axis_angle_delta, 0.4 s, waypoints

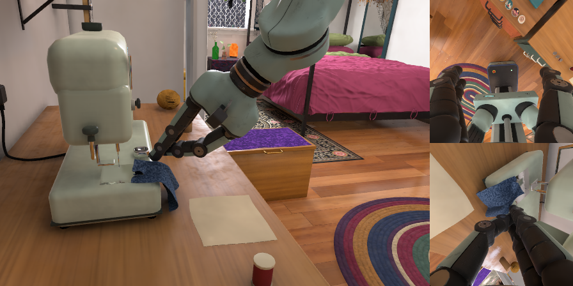R 271 -728 96, 9 -63 -77, 23 -74 63, 0, tips 0 19 174, 15 26 192, -15 26 191. L 526 -8 373, 0 0 -100, 0 -100 0, 152, tips 0 92 177, 15 -91 178, -15 -91 178. Camera 690 -418 320, -81 -46 -36, -50 86 4

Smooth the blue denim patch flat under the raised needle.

right position: 0.0 0.7 0.8; rotation: -0.04 0.15 0.99 8.4; thumb: 0.0 2.3 -2.0; index: 0.0 -0.9 -0.1; middle: 0.0 -0.6 -0.1
left position: 0.2 0.1 -0.1; rotation: 0.38 0.80 0.46 0.2
